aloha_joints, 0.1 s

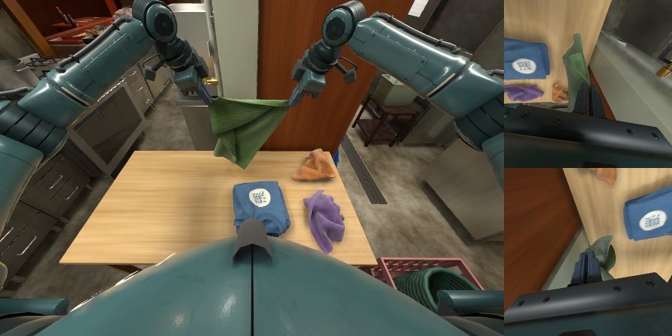R joints 91 32 -76 80 84 -81 -40, 601 -126 1155, 33 24 -91, -94 8 -32, 4. L joints 84 31 -63 80 76 -89 -42, 603 137 1161, 34 -24 -91, 94 9 33, 5. Torso joints 482. Base. Head 0 49. Camera 107 0 1407, 66 0 -75, 0 -100 0
[1.467, 0.537, -1.095, 1.394, 1.320, -1.546, -0.738, 0.04, 1.591, 0.561, -1.319, 1.394, 1.461, -1.421, -0.700, 0.03, 0.482, 0.000, 0.000, 0.000, 0.001, 0.851]

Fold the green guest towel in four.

[1.468, 0.538, -1.090, 1.394, 1.319, -1.552, -0.741, 0.06, 1.594, 0.561, -1.318, 1.394, 1.462, -1.424, -0.697, 0.02, 0.481, 0.000, 0.000, 0.000, 0.002, 0.851]
